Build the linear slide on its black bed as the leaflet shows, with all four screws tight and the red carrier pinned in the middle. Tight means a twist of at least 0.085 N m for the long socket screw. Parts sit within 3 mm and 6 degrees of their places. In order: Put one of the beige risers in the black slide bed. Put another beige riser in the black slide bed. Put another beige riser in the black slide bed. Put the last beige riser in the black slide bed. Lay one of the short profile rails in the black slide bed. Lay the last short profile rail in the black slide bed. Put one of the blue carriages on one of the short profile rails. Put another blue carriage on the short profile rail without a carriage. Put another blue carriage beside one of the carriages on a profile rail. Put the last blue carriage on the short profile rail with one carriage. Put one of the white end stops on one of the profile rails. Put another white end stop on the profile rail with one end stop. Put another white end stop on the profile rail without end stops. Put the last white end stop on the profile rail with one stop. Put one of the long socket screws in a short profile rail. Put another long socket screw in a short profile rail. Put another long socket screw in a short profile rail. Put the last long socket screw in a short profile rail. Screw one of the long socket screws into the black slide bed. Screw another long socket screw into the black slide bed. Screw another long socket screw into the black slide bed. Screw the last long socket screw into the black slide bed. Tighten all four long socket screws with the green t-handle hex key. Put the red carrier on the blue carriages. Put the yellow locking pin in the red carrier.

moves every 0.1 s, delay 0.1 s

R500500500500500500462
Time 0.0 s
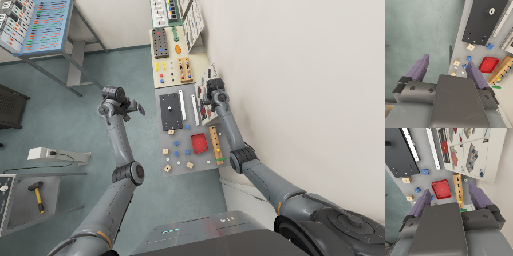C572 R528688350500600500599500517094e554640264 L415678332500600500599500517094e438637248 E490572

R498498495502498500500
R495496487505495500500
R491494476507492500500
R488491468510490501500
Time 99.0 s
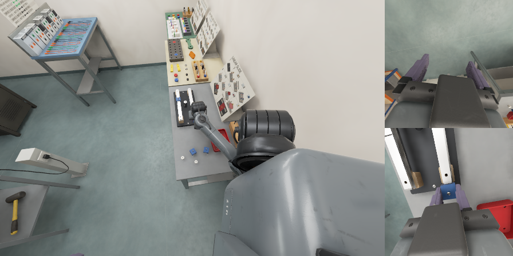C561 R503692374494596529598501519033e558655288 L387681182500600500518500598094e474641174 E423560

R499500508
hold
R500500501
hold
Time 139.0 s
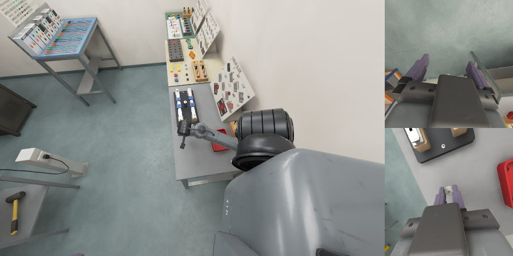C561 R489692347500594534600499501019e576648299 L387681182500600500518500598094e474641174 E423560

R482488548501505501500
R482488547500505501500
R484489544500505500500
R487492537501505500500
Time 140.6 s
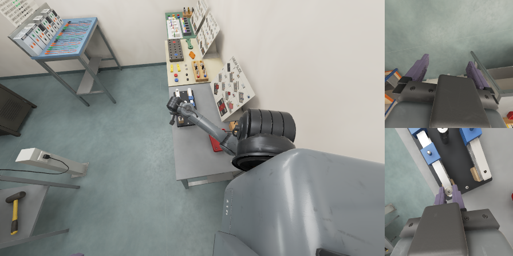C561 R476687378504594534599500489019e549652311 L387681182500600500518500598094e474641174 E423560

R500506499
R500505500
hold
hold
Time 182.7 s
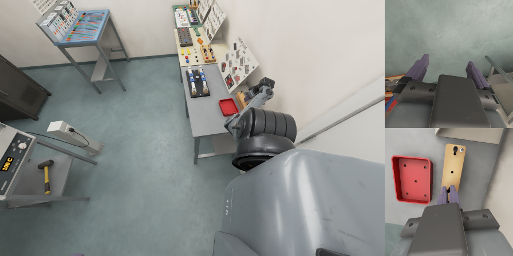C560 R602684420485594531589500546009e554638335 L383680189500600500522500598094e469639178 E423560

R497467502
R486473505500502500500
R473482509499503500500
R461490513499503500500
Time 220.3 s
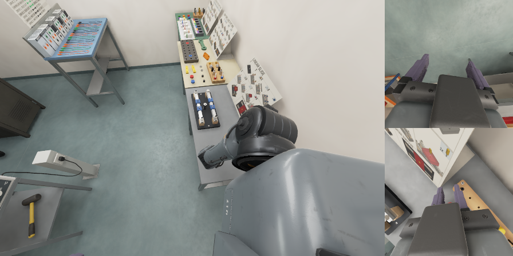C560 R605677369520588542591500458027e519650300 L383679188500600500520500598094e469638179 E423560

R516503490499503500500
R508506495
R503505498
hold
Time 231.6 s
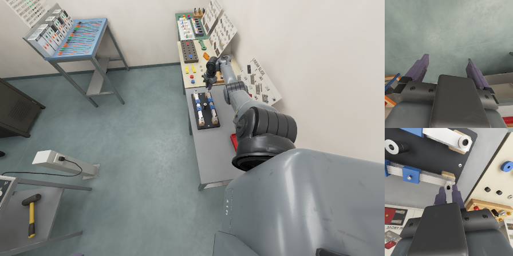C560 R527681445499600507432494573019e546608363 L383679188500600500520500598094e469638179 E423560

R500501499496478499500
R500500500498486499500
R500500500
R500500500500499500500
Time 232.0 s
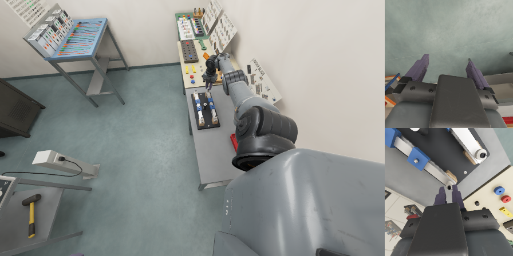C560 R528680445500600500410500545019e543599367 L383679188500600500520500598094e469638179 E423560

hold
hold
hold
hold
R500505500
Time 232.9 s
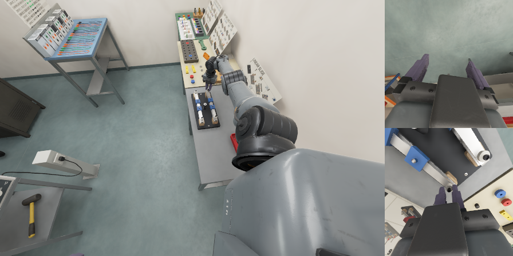C560 R528684445500600500410500544019e542600367 L383679188500600500520500598094e469638179 E423560

hold
hold
hold
hold
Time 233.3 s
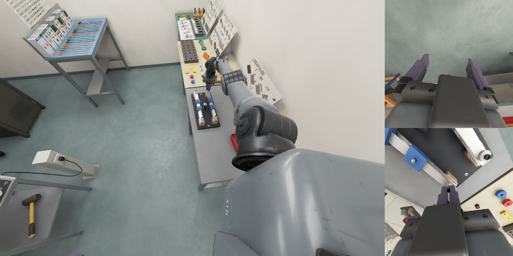C560 R528684445500600500410500544009e542600367 L383679188500600500520500598094e469638179 E423560

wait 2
R500500500500524500500
R499500500500549500500e501510496
R499500500500557500500
R499500500500557500500
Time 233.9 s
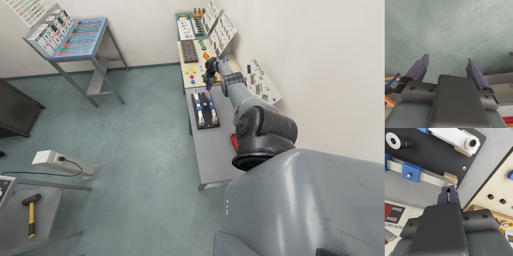C560 R528684445501600500441501581009e543602366 L383679188500600500520500598094e469638179 E423560

R499500500500557500500e500519490
R499500501501558500500
R499500501501558501500
R499500501500557501500
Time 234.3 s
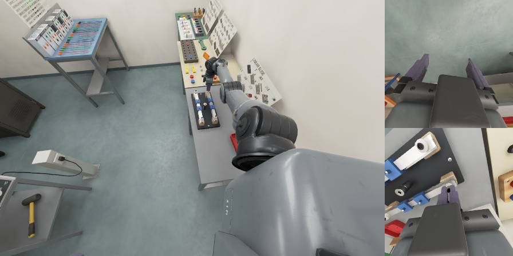C560 R528684445500600500535500594009e542612361 L383679188500600500520500598094e469638179 E423560

R499500501500557501500
R499500501501557500500
R499500501501558500500
R499500501500558500500
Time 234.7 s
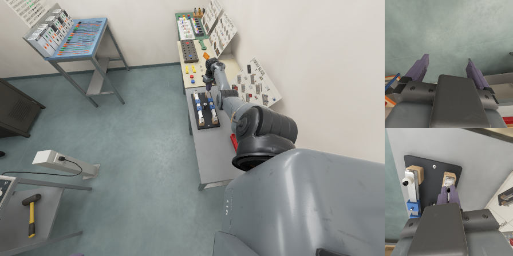C560 R528684445500600500590500543009e539617358 L383679188500600500520500598094e469638179 E423560

R499500501500557501500
R499500501501557501500
R499500501501557500500
R500500501500558500500
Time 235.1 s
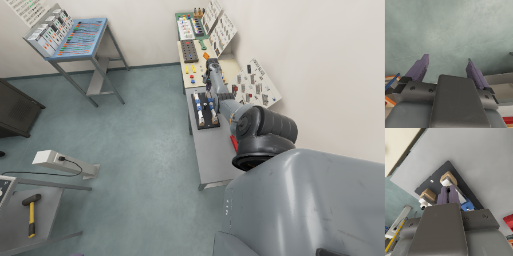C560 R528684445500600500590500457009e535620355 L383679188500600500520500598094e469638179 E423560

R500500501500558500500
R500500501500557500500
R500500501501557500500
R500499501501557500500
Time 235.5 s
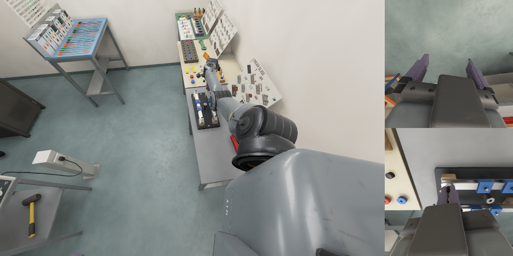C560 R528684445500600500513500401009e530617357 L383679188500600500520500598094e469638179 E423560

R500499501500557500500e491485508
R500499501500557500500
R500499501500558500500
R500499500500554500514
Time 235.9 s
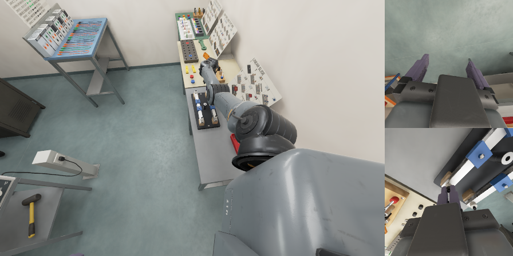C560 R528684445500600500431500427009e527609362 L383679188500600500520500598094e469638179 E423560

R500499500500535500510
R500499500500515500500
hold
hold
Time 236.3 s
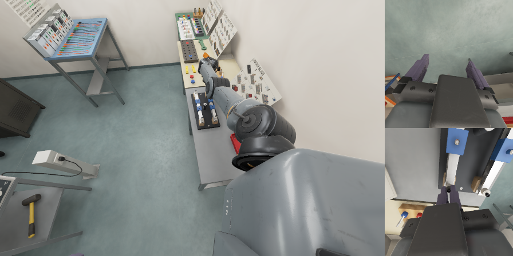C560 R528684445500600500411500454023e526605364 L382679188500600500520500598094e469638179 E423560

hold
R500500500500500500500
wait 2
R500500500500475500500
R500501500500450500500e504520490
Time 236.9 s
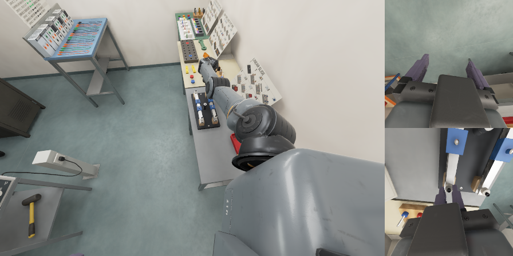C560 R527684445500600500414500449019e526606363 L383679188500600500520500598094e469638179 E423560

R500501500500442500500
R500501499500442500500
R500500500500442500500
R500500500500442500500
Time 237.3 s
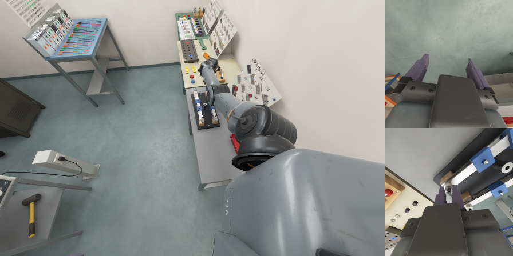C560 R527684445501600500485500401019e529615358 L382679188500600500520500598094e469638179 E423560

R500501500500442501500
R500501500500442501500
R500500500500442500500
R500500500500442500500
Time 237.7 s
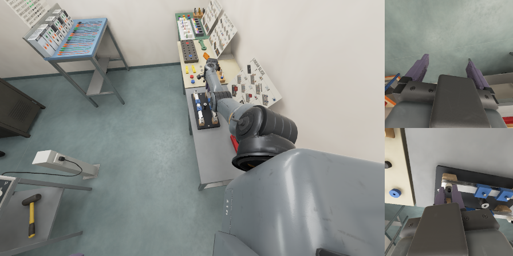C560 R527684445500600500568500427019e533620355 L383679188500600500520500598094e469638179 E423560

R500500501500442500500
R501500501500442500500
R500500500500442501500
R500500500500442501500
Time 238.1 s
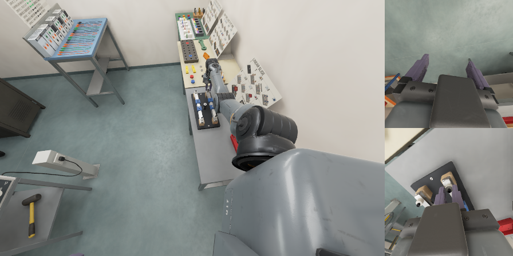C560 R528684445501600500600500497019e536620356 L383679188500600500520500598094e469638179 E423560

R500500500500442500500
R500500500500442500500e511483512
R500500500500442500500
R500499500500442500500
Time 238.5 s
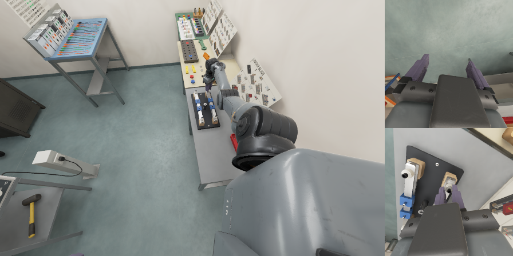C560 R528685445500600500556500583019e542613360 L382679188500600500520500598094e469638179 E423560

R500500500499442500500
R500500500499443500500
R500499500500443500500e502484508
R500500500500446500482
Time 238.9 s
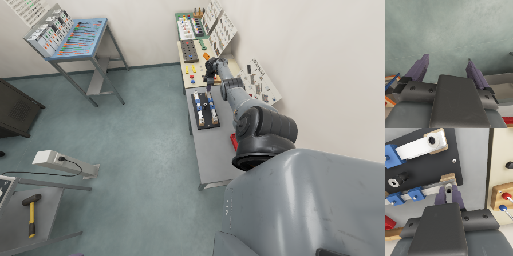C560 R527684445500600500471500596019e543604365 L383679188500600500520500598094e469639179 E423560

R500500500500469500500
R500499500500497500500
R500500500500526500500
R500501500500547501500e500513494
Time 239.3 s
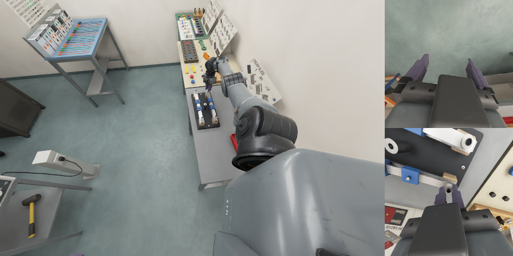C560 R528684445501600500444500583019e543603366 L383679188500600500520500598094e469638179 E423560

R500500500500556500500
R500501499500557500500
R500500501500557500500
R500500501500558500500e493521488
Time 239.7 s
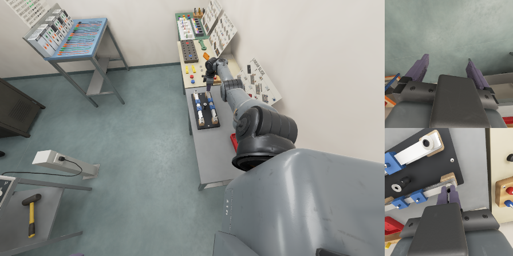C560 R528685445500600500514500599009e543609363 L383679188500600500520500598094e469638179 E423560

R500500501500558500500
R499500501500557500500
R499500501501557500500
R500500501501557500500
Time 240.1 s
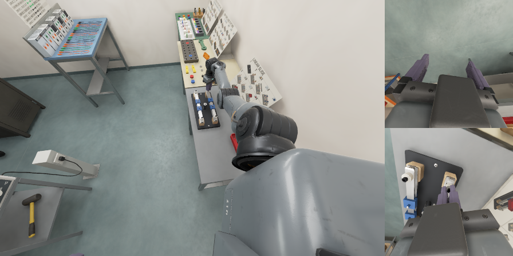C560 R528684445500600499585500552009e539617358 L383679188500600500520500598094e469638179 E423560

R500500501501557501500
R499500501500557501500
R499500501500557500500
R500500501500557500500
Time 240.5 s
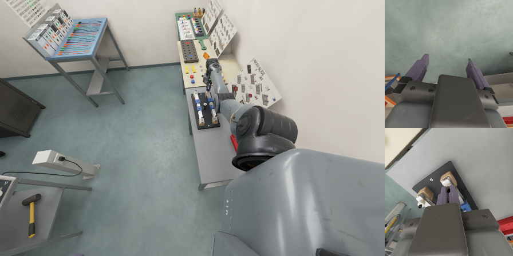C560 R528685445500600500590500457009e535620356 L383679188500600500520500598094e469638179 E423560

R500500501501557500500
R499500501501557500500
R499500501500557500500
R499500501500557500500e491488507
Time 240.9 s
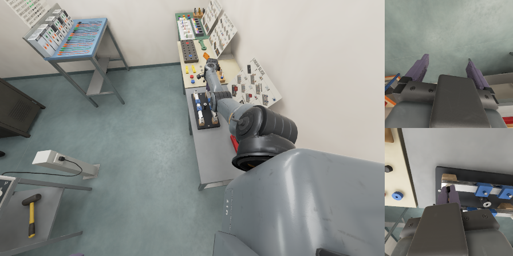C560 R528685445500600500535500406009e531618356 L383679188500600500520500598094e469638179 E423560

R500500501500557500500
R500500501501557500500
R500500501501558500500
R499500501500554500514
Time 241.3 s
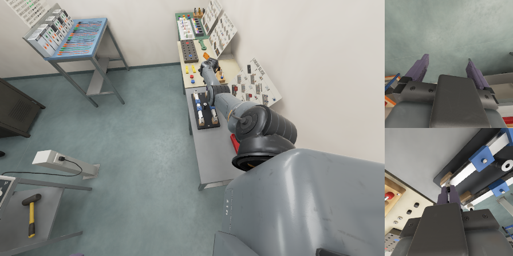C560 R528685445500600500440500420009e527609361 L383679188500600500520500598094e469638179 E423560

R499500501500535500510
R500499501500514500500
R500499501500504500500
hold
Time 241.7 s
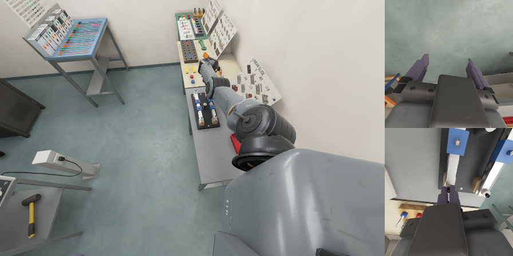C560 R528684445500600500411500454022e526604364 L382679188500600500520500598094e469638179 E423560

hold
hold
hold
hold
R500501500500475500500e501514493
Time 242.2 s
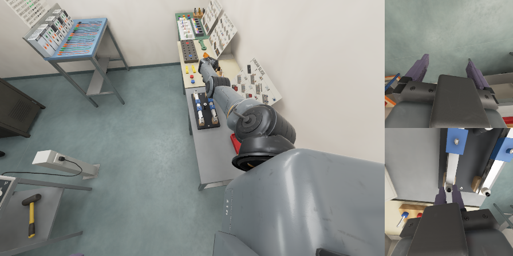C560 R528684445500600500411500454019e526604364 L383679188500600500520500598094e469638179 E423560

R500501500500450500500
R500501499500442500500
R500500500501442500500
R500500500500442500500
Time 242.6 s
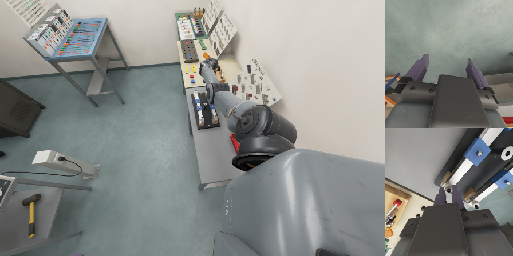C560 R527684445501600500463500407019e528614359 L383679188500600500520500598094e469638179 E423560

R500501499500442500500
R500500500500442501500
R501500500500442500500
R500500501500442500500
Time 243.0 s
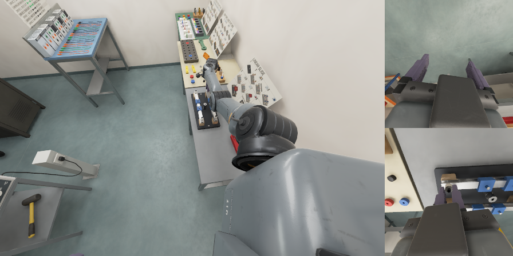C560 R527684445500600501540500408019e531619356 L383679188500600500520500598094e469638179 E423560

R500500500500442500500
R500499501500442500500
R500501500499442500500
R500500500499442501500
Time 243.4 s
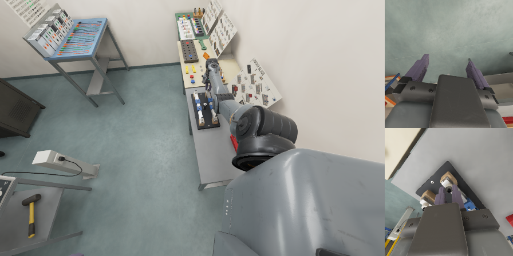C560 R527684445500600501597500474019e535621355 L383679188500600500520500598094e469638179 E423560

R500500500500442501500e511491507
R500500500500442500500
R500500500500442500500
R500500501500442501500
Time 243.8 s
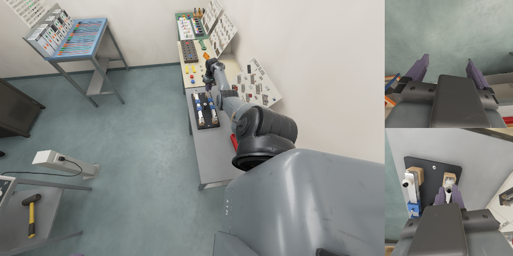C560 R527685445500600500573500568019e541615359 L383679188500600500520500598094e469638179 E423560

R500500500500442500500
R500499500500443500500
R500500500499443500500
R500500500499442500500
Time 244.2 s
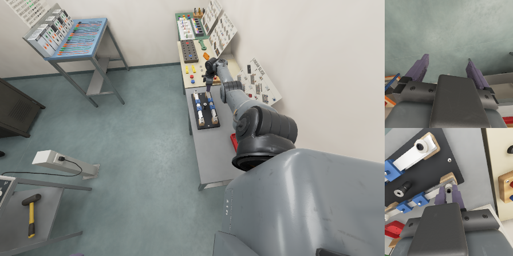C560 R527685445500600500503500600019e543608363 L383679188500600500520500598094e469638179 E423560

R500500500500446500481
R500500500500469501500
R500500500500497500500e501502499
R500499500500526500500e501509496
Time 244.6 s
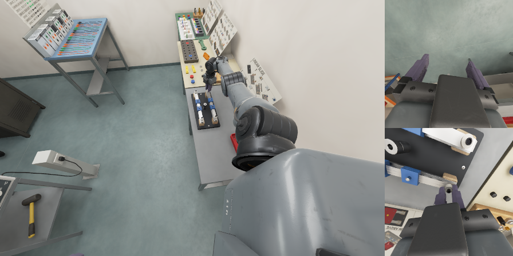C560 R528685445500600500437500578019e543602366 L383679188500600500520500598094e469638179 E423560

R500500499500547500500
R499500500500556500500
R499500501500558500500e498519490
R499500501500558500500
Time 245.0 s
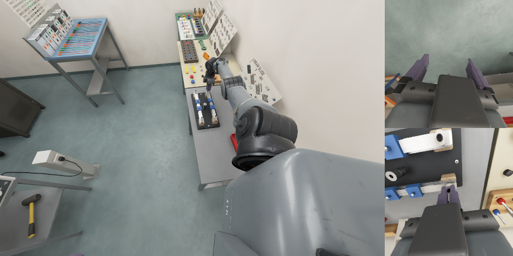C560 R528685445500600500502500600009e542608363 L383679188500600500520500598094e469638179 E423560

R499500501500559500500
R499500501501558501500
R499500501501558501500
R499500501500558500500
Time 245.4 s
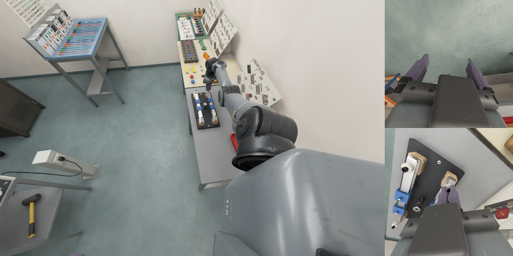C560 R528685445500600500578500562009e540617358 L383679188500600500520500598094e469638179 E423560

R499500501500558500500
R499500501501558500500
R499500501501558500500
R499500501501559501500
